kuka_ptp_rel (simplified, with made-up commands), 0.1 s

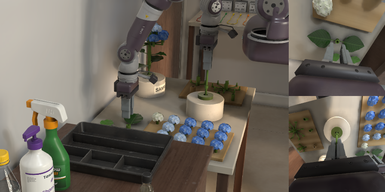R joints -42 22 35 114 2 10 40, 275 5 916, -1 0 -100, -1 100 0, 7. L joints 5 58 38 57 0 27 -4, 506 224 782, 0 0 -100, -1 100 0, 24. Torso joints 774. Base. Camera 1 1646 1446, 28 -89 -37, -95 -31 2

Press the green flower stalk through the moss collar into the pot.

R: PTP_REL {A1 0.01, A2 0.01, A3 0.00, A4 -0.01, A5 0.05, A6 0.03, A7 -0.07}
R: GRIP(25.9)
